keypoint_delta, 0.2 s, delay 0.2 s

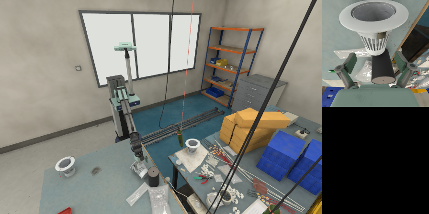R -165 1048 746, 13 98 -13, 73 0 69, 96. Base. Camera 1174, 0 53 85, 100 0 0

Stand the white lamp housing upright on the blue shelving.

R505574494501500499500500500
